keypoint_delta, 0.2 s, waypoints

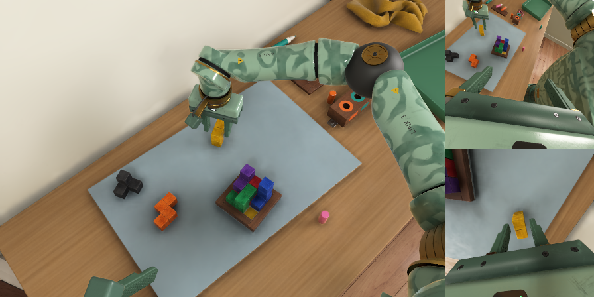R -26 779 527, 0 100 0, -95 0 32, 41. L -56 502 81, 51 67 54, 79 -11 -60, 110. Base. Camera 848, -1 86 52, 100 2 0

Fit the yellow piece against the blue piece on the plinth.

R500502499500500501500500501 L500500500 B500500500
